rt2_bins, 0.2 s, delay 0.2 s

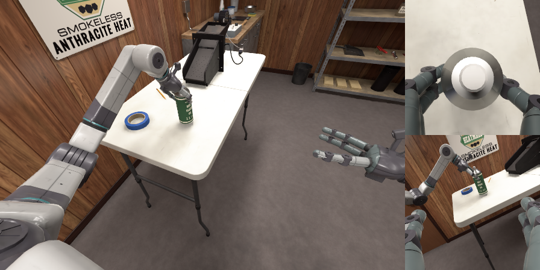R 538 -102 196, 22 97 -7, 92 -23 -31, 126, tips 0 -75 146, 12 74 147, -12 74 147. L 676 400 135, 49 -9 -87, -18 -98 0, 57, tips 0 37 145, 12 -37 146, -12 -37 147. Camera 136 37 540, 64 33 -70, 42 -91 -5

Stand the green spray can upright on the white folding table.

0 128 128 128 128 128 128 0 128 128 128 128 128 128 128 128 128 128 128 128 128 128 128 169 128 128 128 128 128 128 128 128 128
